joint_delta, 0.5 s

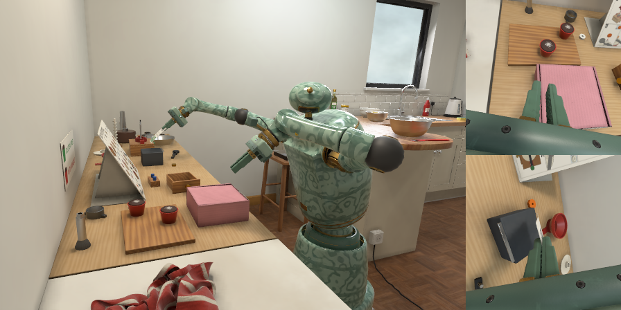R joints 134 62 -102 54 -83 62 -128, 746 -542 200, 77 15 -62, 62 7 79, 0. L joints 150 70 -106 131 -129 81 35, 574 270 192, 74 -10 -67, -13 -99 0, 10. Torso joints 114. Base. Camera 831 1141 448, -27 -94 -23, -96 27 3

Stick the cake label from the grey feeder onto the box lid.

R559521495749377492731500 B500500500
